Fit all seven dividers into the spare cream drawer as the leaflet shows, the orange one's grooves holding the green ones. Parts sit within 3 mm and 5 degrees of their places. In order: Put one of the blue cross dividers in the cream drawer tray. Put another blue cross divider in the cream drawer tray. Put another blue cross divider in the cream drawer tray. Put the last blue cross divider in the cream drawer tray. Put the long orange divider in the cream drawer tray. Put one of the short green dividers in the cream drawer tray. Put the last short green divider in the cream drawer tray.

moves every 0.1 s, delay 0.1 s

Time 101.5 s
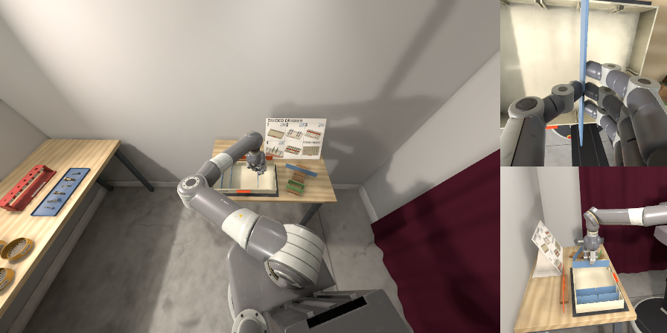C552 R511715412513599506599488498000t500488675i530508677m500508678r470509677e448635325

hold
R501504500500501501500
R501508500500502501500
R501509500
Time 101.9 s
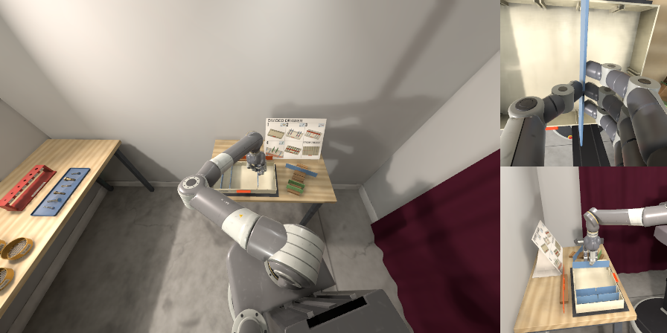C552 R511716412512599506599488497000t500488675i530508677m500508678r470509677e449635326

R500508500
R500506500
R500505499r500490496
R500504499
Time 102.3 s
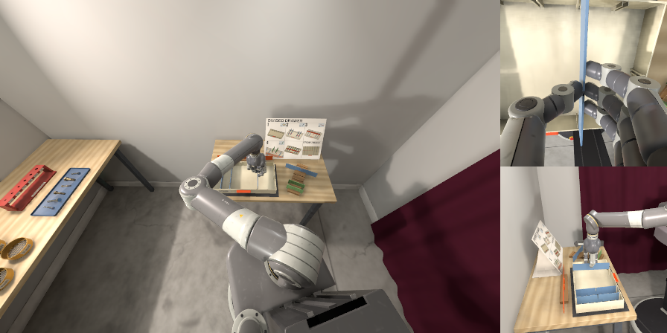C552 R511720412512599506599488496000t500488675i530508677m500508678r470509677e449637326

R500503499499500500500
R500503499
R500503500498500500500
R500504501498500500500
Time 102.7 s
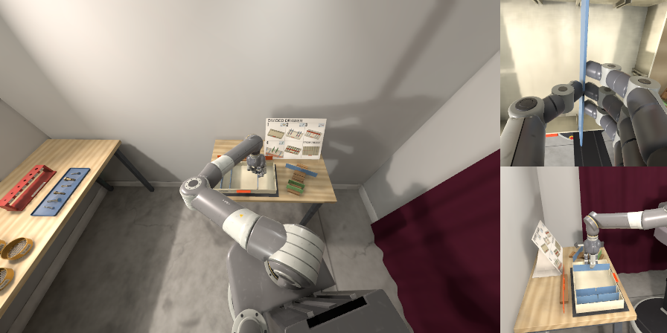C552 R511721411512599505599488496000t500488675i530508677m500508678r470509677e449638326

R500504501498500500500
R500505501497500500500
R500505502497500500500
hold
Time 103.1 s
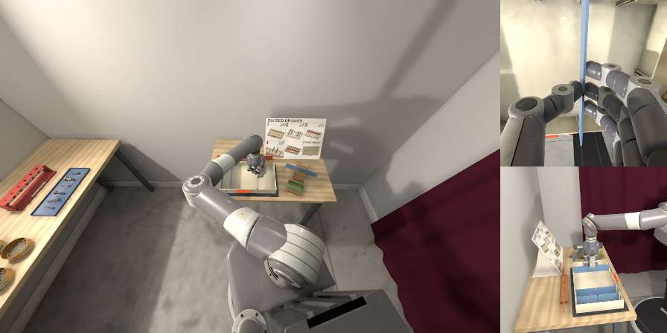C552 R511723412512599500599488497000t500488675i530508677m500508678r470509677e451638328

R500501500
hold
R500500500
R500501501
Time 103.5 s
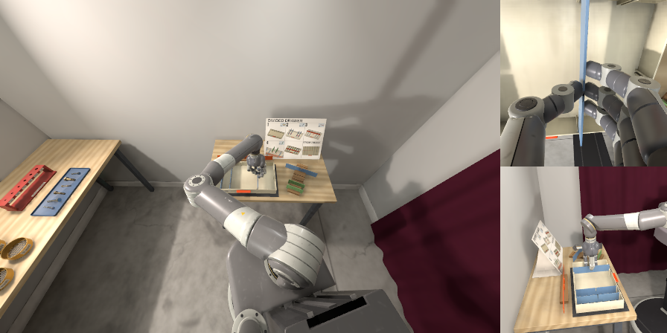C552 R511724412512599500599488497000t500488675i530508677m500508678r470509677e452638329

R500505501
R500509500e502509499
R500512500e502512498
R500512500
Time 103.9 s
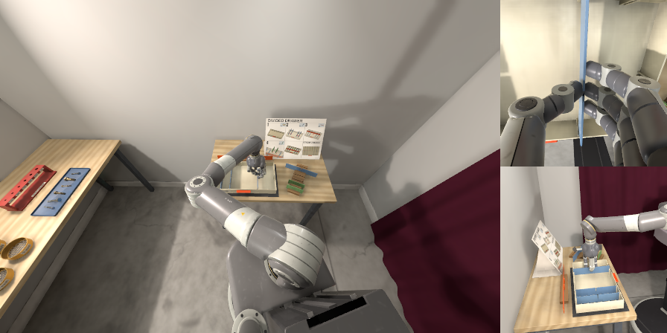C552 R511727412512599500599488497000t500488675i530508677m500508678r470509677e452640329

R500510500
R500507500
R500505500
R500504500
